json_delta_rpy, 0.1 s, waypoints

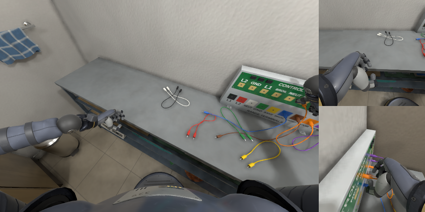R 421 -714 193, 41 -30 -86, -58 -82 0, 14, tips 17 27 106, 17 67 108, 7 44 72, -10 41 63, -22 39 57. L 412 182 90, -10 -56 -82, -98 18 0, 13, tips 17 -27 107, 17 -67 107, 7 -44 74, -10 -40 66, -22 -39 60. Base. Head -2 52. Camera 126 -3 595, 62 -2 -79, -3 -100 0

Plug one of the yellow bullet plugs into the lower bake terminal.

{"right": {"position": {"x": -29.8, "y": 15.0, "z": 21.8}, "rotation": {"roll": 0.0, "pitch": -0.2, "yaw": 0.2}, "thumb": {"thumb_x": 0.0, "thumb_y": -0.3, "thumb_z": -0.1}, "index": {"index_x": 0.3, "index_y": -0.8, "index_z": 0.5}, "middle": {"middle_x": 0.0, "middle_y": -0.2, "middle_z": 1.3}, "ring": {"ring_x": 0.0, "ring_y": -0.1, "ring_z": 0.8}, "little": {"little_x": 0.5, "little_y": -0.6, "little_z": 1.2}}, "left": {"position": {"x": -1.0, "y": 0.8, "z": -0.2}, "rotation": {"roll": 0.0, "pitch": -0.1, "yaw": -0.1}, "thumb": {"thumb_x": 0.0, "thumb_y": 0.1, "thumb_z": 1.0}, "index": {"index_x": 0.7, "index_y": -0.3, "index_z": 0.1}, "middle": {"middle_x": 0.0, "middle_y": 0.0, "middle_z": 0.1}, "ring": {"ring_x": 0.0, "ring_y": -0.2, "ring_z": 0.0}, "little": {"little_x": 0.5, "little_y": -0.1, "little_z": -0.6}}, "base": {"forward": 0.1, "left": 0.0, "turn_left": 0.0}}
